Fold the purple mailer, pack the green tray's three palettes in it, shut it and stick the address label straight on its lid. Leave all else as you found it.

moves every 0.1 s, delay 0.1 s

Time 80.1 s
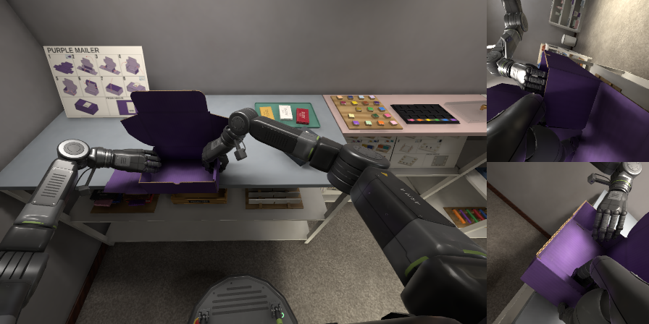C551 R479633352505600500400505492006t516538622i521558624m504559623r487560622l473562609e564583316 L419636357527580554404517523000t518457623i524445626m504446625r488447621l471447610e390603266 E495547

Rt503523490i500490497m500497499l500498500
Rt503524490i499489497m500496499r500498500l500498500
Ri499489496
R496500501
R496503501
R496506501t503522490
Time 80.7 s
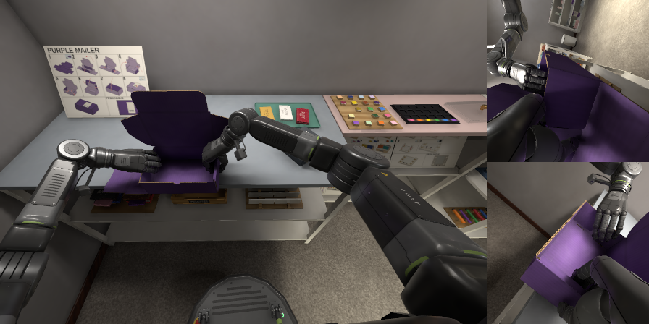C551 R479633352505600500400505492004t516539623i521558625m504558624r487557622l472558609e564583316 L419636358527580554404517523000t518457623i524445626m504446625r488447621l471447610e390603266 E495547

R496507501t503521491i500491497m500498499
R496508501t502515494i500494498
R497510501t500506498i500498499m500499500
R497511500t499500500i499501500m500501500r500501500l500501500
Rt500499500i500502500m500502500r500502500l500502500
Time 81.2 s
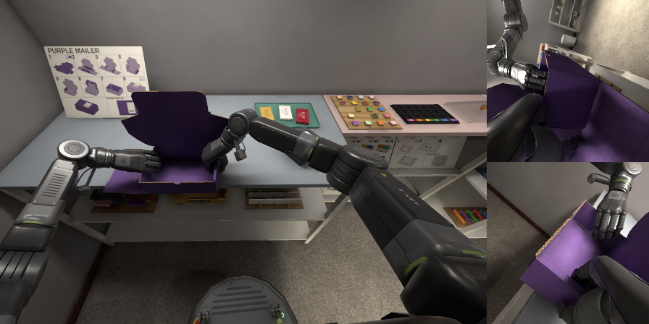C551 R479635353505600500400505492005t516537623i521558624m504557624r487556622l472558609e564584315 L419636358527580554404517523000t518457623i524445626m504446625r488447621l471447610e390603266 E495547

Ri500503500m500503500r500503500l500503500
Rt500500499i500503500m500503500r500504500l500503500
hold
Rt500501499i500501500m500502500
Rl500501500
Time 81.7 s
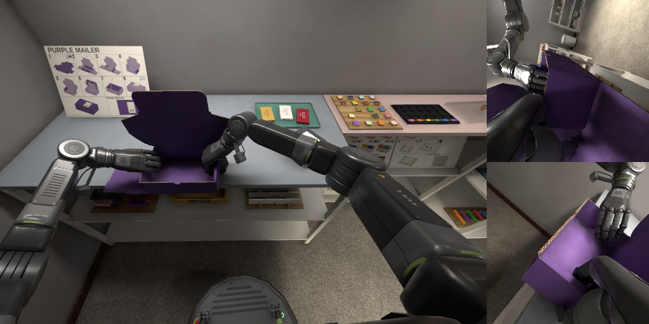C551 R478636352505600500400505492014t515533623i521562624m504561624r487561622l472562609e564585315 L420636358528580554404517523000t518457623i524445626m504446625r488447621l471447610e390603266 E495547

hold
Rt500502499
Rt500499501i500502501m500503502r500500499
Rt500503500i500499500m500501501r500499499l500499500
Rt500507498i500497499
Rm500498499
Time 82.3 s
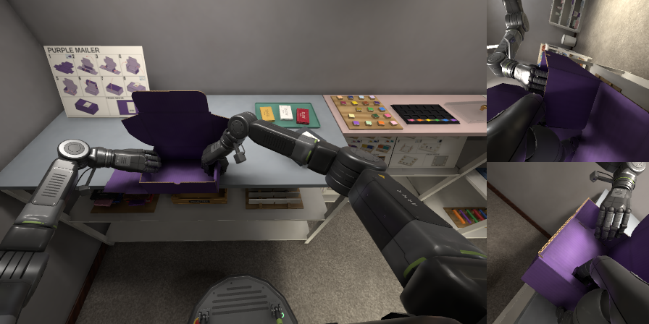C551 R478636352505600500400505492017t515533624i521564625m504564625r487561622l473563609e564585315 L420636358528580554404517523000t518457623i524445626m504446625r488447621l471447610e390603266 E495547

R500500501502499501500t500504499i500497500m500499500r500498500l500499500 Lt501476488i495516493
R500499500506498504500t500502500i500499500 Lt500477489
R500499499510497506500t500503500i500498500 Lt501478490m500506497
R501499499512497508500t500503500i500499500 Lt502480491i501516493r500502499
R501499499514496509500t500502500r500499500l500499500 L499514500500500501500t502481491i502516494
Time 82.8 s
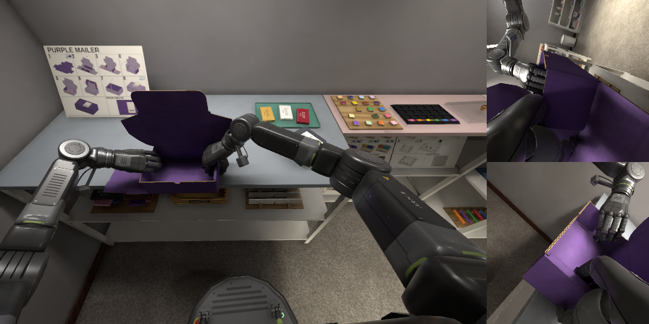C551 R478636352499600510401500489014t515534624i521562625m504563625r487559622l473561609e569587313 L420637357527581552404517523000t515456623i518444626m503445625r488446621l470446610e390603266 E495547

R502499498514496509500t500501500i500499500e524507492
R502499498514496509500t500501500i500499500 Lt501482492m501506497
R502499498514496509500t499500500i500500499
R502499498513496509500
R502499499512496508500t500499500
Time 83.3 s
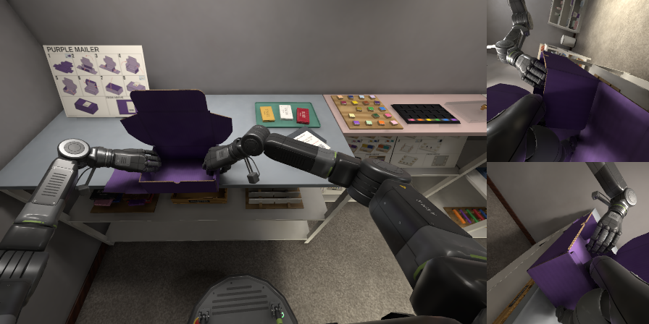C551 R479635352484594531402490482015t515533624i521563625m504563625r487559622l473560609e578590310 L420636357527580553404517524000t516456623i521443626m504445625r488446621l471446610e390603266 E495547

R501499500509497506500i500499500m500501500
hold
hold
Ri500499500
Rt500504499i500497499m500499500
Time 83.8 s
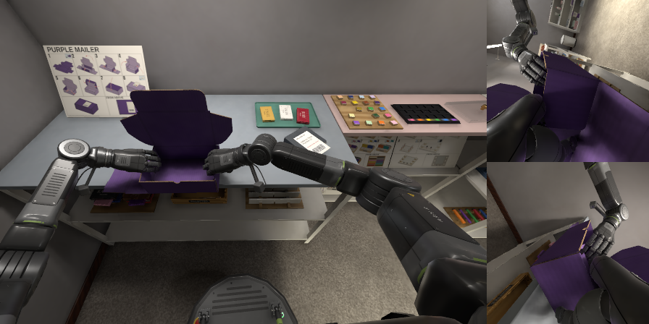C551 R479634351475588541404484477017t515532624i521565625m504564625r487559622l473560609e583592306 L420636357527580553404517524000t516456623i521444626m504445625r488446621l471446610e390603266 E495547

Rt500508498i500495499m500498500r500499499
Rt501509498i499494499r500498499
Rt501509497m500498499
R499500500t501509497i499494498m500498499l500499500
Rt501510497m500497499
